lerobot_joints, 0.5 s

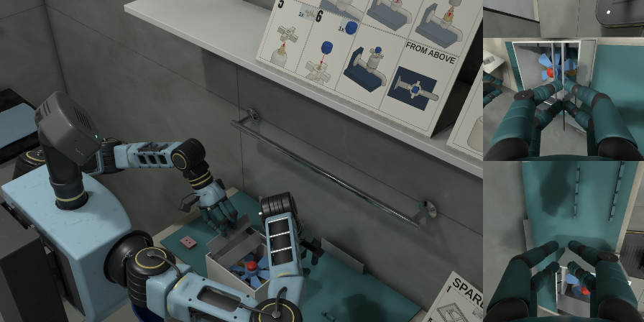R joints 83 79 -79 127 -105 83 47, 448 -306 177, 33 -5 -94, -94 -3 -33, 12, tips 18 -14 131, 19 14 131, -19 14 131, -19 -14 131. L joints 61 22 -64 111 71 -81 -10, 405 -74 168, 6 -50 -86, 0 86 -51, 0, tips 19 6 130, 19 -7 130, -19 -6 131, -19 7 130. Torso joints 683. Camera -334 -983 1264, 53 60 -60, 72 -69 -5
{"right_j1.pos": 82.8, "right_j2.pos": 78.9, "right_j3.pos": -79.2, "right_j4.pos": 127.2, "right_j5.pos": -105.4, "right_j6.pos": 83.4, "right_j7.pos": 47.4, "right_grip.pos": 11, "right_thumb_x.pos": 18.5, "right_thumb_y.pos": -14.4, "right_thumb_z.pos": 130.8, "right_index_x.pos": 18.6, "right_index_y.pos": 14.3, "right_index_z.pos": 131.3, "right_middle_x.pos": -18.6, "right_middle_y.pos": 13.7, "right_middle_z.pos": 131.1, "right_ring_x.pos": -18.6, "right_ring_y.pos": -14.2, "right_ring_z.pos": 131.1, "left_j1.pos": 61.3, "left_j2.pos": 21.9, "left_j3.pos": -63.9, "left_j4.pos": 111.1, "left_j5.pos": 70.9, "left_j6.pos": -81.2, "left_j7.pos": -9.9, "left_grip.pos": 0, "left_thumb_x.pos": 18.5, "left_thumb_y.pos": 6.2, "left_thumb_z.pos": 130.0, "left_index_x.pos": 18.6, "left_index_y.pos": -6.9, "left_index_z.pos": 130.1, "left_middle_x.pos": -18.6, "left_middle_y.pos": -6.0, "left_middle_z.pos": 130.8, "left_ring_x.pos": -18.6, "left_ring_y.pos": 7.1, "left_ring_z.pos": 130.5, "t1.pos": 682.6}

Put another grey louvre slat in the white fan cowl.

{"right_j1.pos": 82.8, "right_j2.pos": 78.9, "right_j3.pos": -79.2, "right_j4.pos": 127.2, "right_j5.pos": -105.4, "right_j6.pos": 83.4, "right_j7.pos": 47.4, "right_grip.pos": 12, "right_thumb_x.pos": 18.5, "right_thumb_y.pos": -13.7, "right_thumb_z.pos": 131.2, "right_index_x.pos": 18.6, "right_index_y.pos": 14.7, "right_index_z.pos": 131.4, "right_middle_x.pos": -18.6, "right_middle_y.pos": 14.1, "right_middle_z.pos": 131.3, "right_ring_x.pos": -18.6, "right_ring_y.pos": -13.9, "right_ring_z.pos": 131.2, "left_j1.pos": 60.3, "left_j2.pos": 22.5, "left_j3.pos": -64.8, "left_j4.pos": 111.7, "left_j5.pos": 69.1, "left_j6.pos": -79.8, "left_j7.pos": -10.7, "left_grip.pos": 0, "left_thumb_x.pos": 18.5, "left_thumb_y.pos": -7.3, "left_thumb_z.pos": 122.8, "left_index_x.pos": 18.6, "left_index_y.pos": 13.6, "left_index_z.pos": 117.7, "left_middle_x.pos": -18.6, "left_middle_y.pos": 16.1, "left_middle_z.pos": 117.2, "left_ring_x.pos": -18.6, "left_ring_y.pos": -14.9, "left_ring_z.pos": 117.1, "t1.pos": 682.6}
